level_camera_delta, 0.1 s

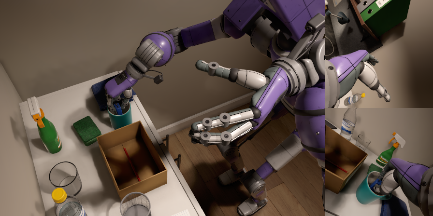R -153 801 643, -13 99 -6, -90 -14 -42, 5, tips 15 32 124, 16 60 125, 6 45 63, -10 43 56. L 58 350 303, -99 -1 11, 11 -13 99, 96, tips 15 12 123, 21 -106 124, 4 -106 125, -13 -107 122. Camera 1690, 0 78 62, 100 0 0

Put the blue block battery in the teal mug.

R500503500500500500499t500499500i500501500m500500500r500499500 L500500500
